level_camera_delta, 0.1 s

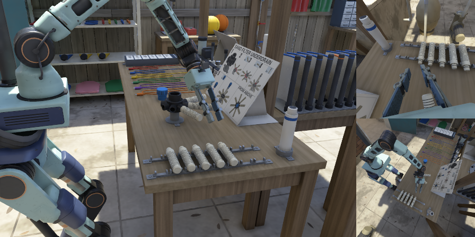R 138 431 965, 36 74 -58, -80 -7 -59, 34. Base. Camera 534, 1 42 91, 100 -2 0

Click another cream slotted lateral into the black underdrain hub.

R507504476503518498500
